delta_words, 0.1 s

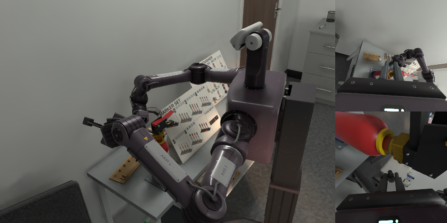R -173 817 1044, 4 53 -85, 44 -77 -46, 19. L -235 626 881, -21 50 84, 49 -69 53, 13. Base. Camera 1084, -4 54 84, 100 7 0

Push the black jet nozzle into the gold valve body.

R right 9 up 3 near 19 tipnear 12 tipright 9 close 19 L right 0 tipaway 0 B500500500
